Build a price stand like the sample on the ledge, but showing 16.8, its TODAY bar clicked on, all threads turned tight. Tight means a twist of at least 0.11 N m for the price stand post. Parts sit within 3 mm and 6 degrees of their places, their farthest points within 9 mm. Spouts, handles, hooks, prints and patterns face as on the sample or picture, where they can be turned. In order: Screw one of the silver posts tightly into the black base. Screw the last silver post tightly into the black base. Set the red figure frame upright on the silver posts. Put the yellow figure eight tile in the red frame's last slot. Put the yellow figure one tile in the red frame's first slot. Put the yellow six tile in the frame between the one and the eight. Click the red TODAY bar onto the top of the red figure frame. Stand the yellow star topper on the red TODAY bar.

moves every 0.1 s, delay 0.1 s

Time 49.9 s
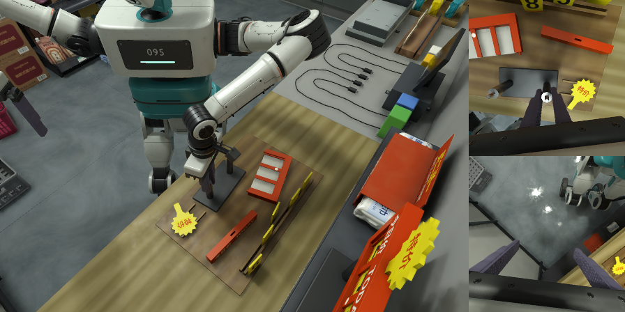C553 R359638371500600500600500499128e324571438 L480680357500600500465500406021e539585394

L500501501500552500500
L500501501500552500500
L501501501500552500500e506508499
L501501501500552500500
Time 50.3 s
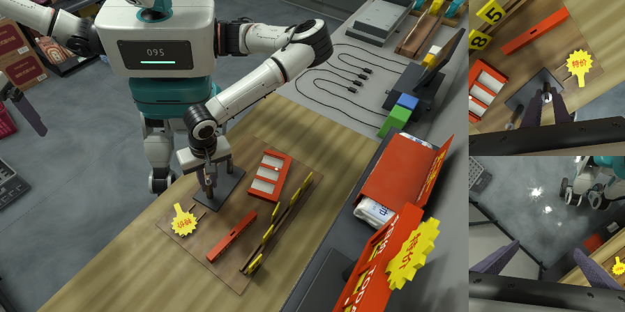C553 R359638371500600500600500500128e324572438 L480680357500600500405500468021e541589393

L501501501500551500500
L501501500500551500500
L501501500500552500500e504507500
L501501500500552500500
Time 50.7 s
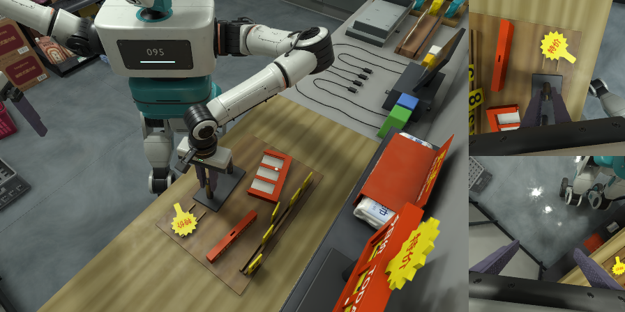C553 R359638371500600500600500499128e324571438 L480680357500600500410500544021e543593393

L501501500500551500500
L501501500500551500500
L501501500500551500500e502505499
L501501500499552500500
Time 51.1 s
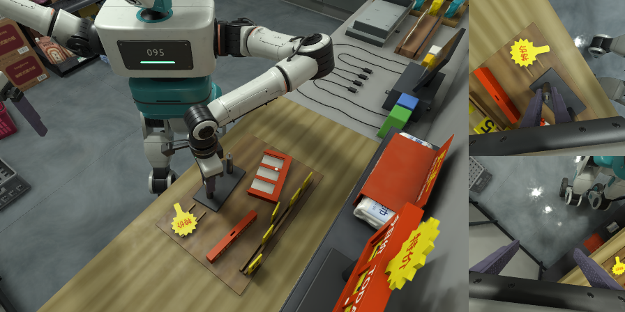C553 R359638371500600500600500500128e325572438 L480680357500600500458500591021e545596392

L500501500499552500500
L500501500499551500500
L500501500499551500500
L500501500499552500500e501503500
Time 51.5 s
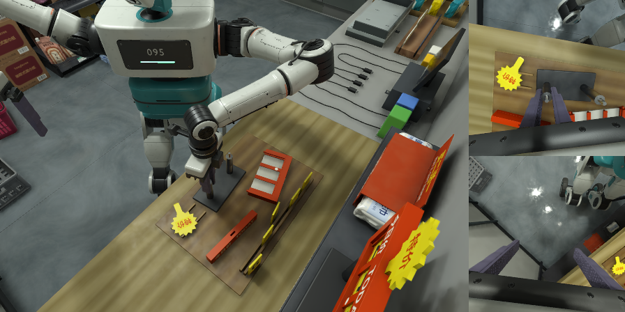C553 R359638371500600500600500499128e324571438 L480680357500600500543500590021e546599392

L500501500499552500500
L500501500499552500500
L500501500499551500500
L500501500499551500500
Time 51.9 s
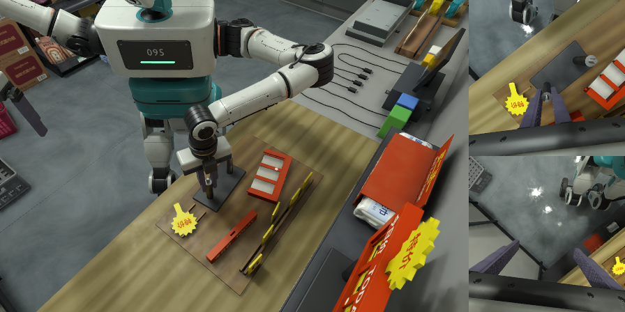C553 R359638371500600500600500499128e324572438 L480680357500600500594500533021e546601391

L500501500499552500500e501503500
L500501500499552500500
L500501500499551500500
L500501500499548500510
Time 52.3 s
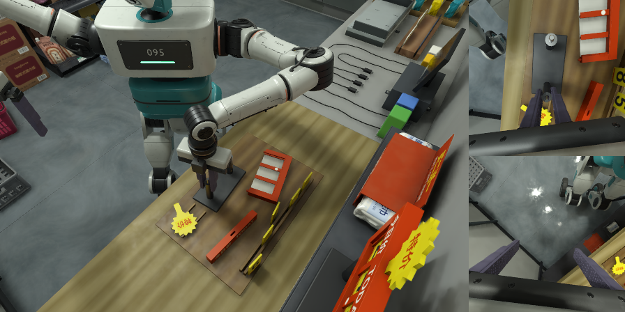C553 R359638371500600500600500499128e325572438 L480680357500600500590500457021e546603391

L500501500499530500500
hold
hold
L500501500499500500500
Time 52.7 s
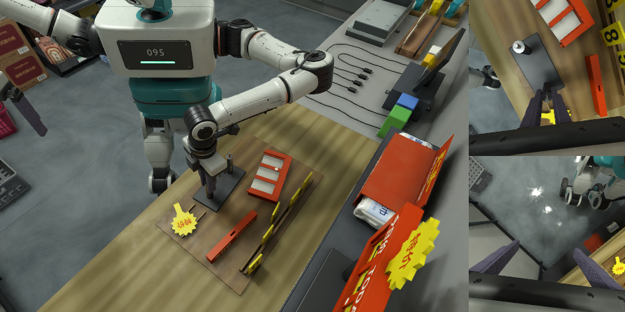C553 R359638371500600500600500499128e325572438 L480680357500600500562500421021e547605391

hold
hold
hold
L500499500500478501500e499494501
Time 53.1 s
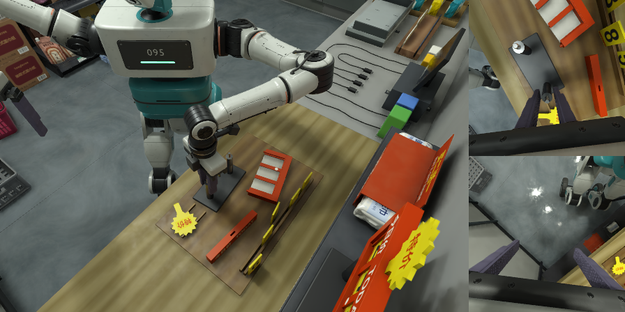C553 R359638371500600500600500499128e325572438 L480680357500600499562499421031e547605391

L500499500500457501500
L500500500500449500500
L499501500501448500500
L499500500500448500500e498494500
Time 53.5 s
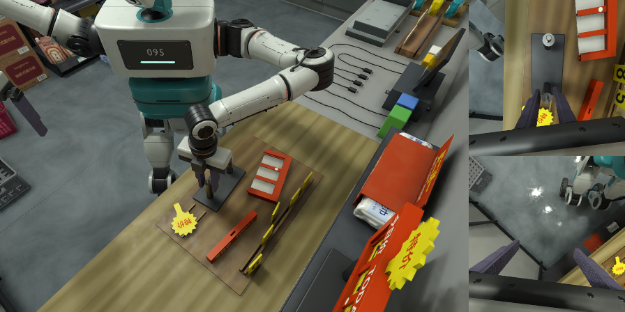C553 R359638371500600500600500499128e325572438 L480680357500600499596500471031e547603391

L500500500500449500500
L500500500500449501500
L501500499500448501500e500494502
L501499500500448500500
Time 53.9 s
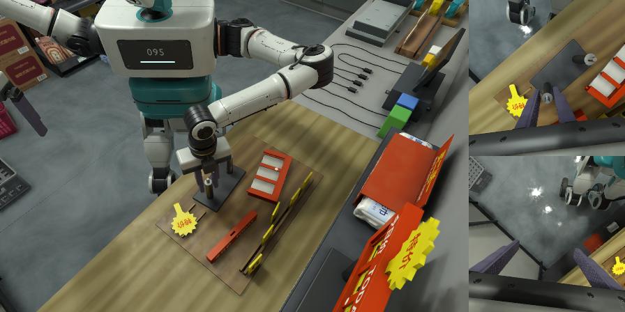C553 R359638371500600500600500499128e324571438 L480680357500600499588500547031e546601391

L500499500500449500500
L499500500500449501500e498494501
L500501500500449501500
L500500500500449500500
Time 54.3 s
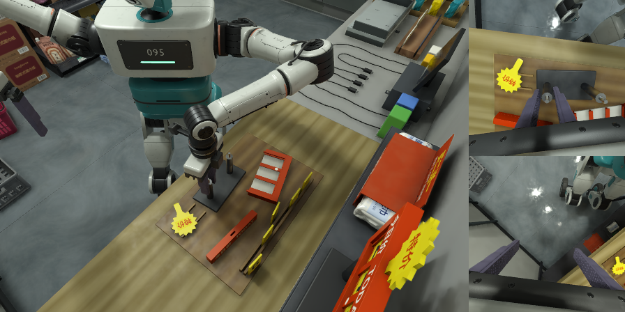C553 R359638371500600500600500499128e324572438 L480680357500600499530501595031e545598392

L500500500500448500500e497492501
L500500500500448500500
L500500500500449501500
L500500500500449501500
